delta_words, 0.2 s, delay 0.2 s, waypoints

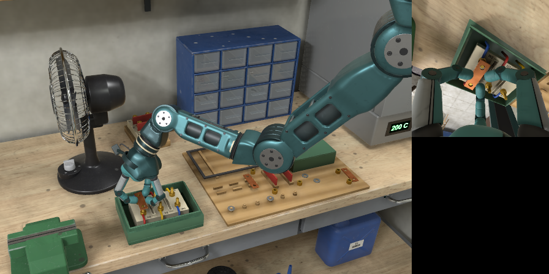R -145 763 913, 0 100 0, 93 0 37, 22, tips 0 -23 138, 15 9 135, -15 9 135. Base. Camera 833, 1 53 85, 100 -2 0

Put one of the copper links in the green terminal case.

R down 4 cw 1 close 14t500504497i498499499m502499499 B500500500
